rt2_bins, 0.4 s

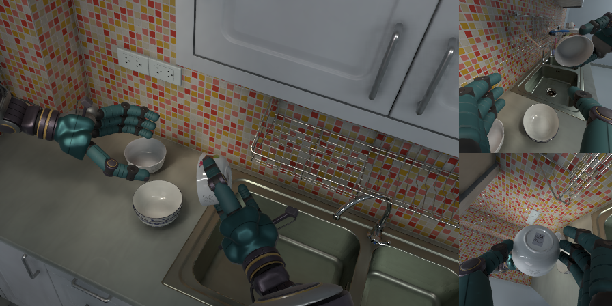R 726 -301 336, 71 70 -7, 25 -34 -90, 114, tips 0 -70 233, 37 80 235, 0 73 235, -37 72 235. L 786 -39 281, 41 -86 -30, -90 -43 0, 164, tips 0 97 232, 37 -96 235, 0 -95 235, -37 -95 235. Camera 66 -541 1156, 66 23 -71, 40 -91 8

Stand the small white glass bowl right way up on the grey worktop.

0 118 155 120 178 155 119 129 128 128 128 128 128 128 128 128 128 128 128 128 105 111 144 111 110 103 47 128 128 128 128 128 128 128 128 128 128 128 128
